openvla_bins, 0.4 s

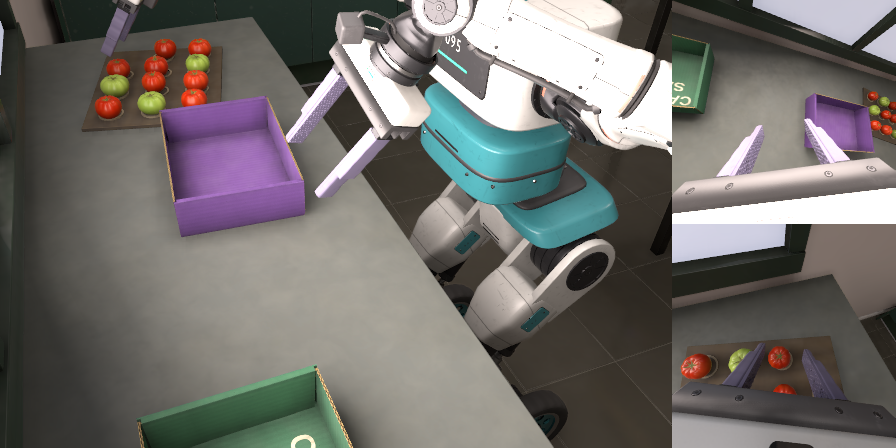R -482 -398 1400, -53 62 58, 10 -63 77, 69. L -29 -79 803, -55 57 62, -44 -82 36, 75. Base. Camera 673, 0 -77 -63

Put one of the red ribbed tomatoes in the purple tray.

126 156 148 128 128 128 131 128 128 128 128 128 128 150 128 128 128
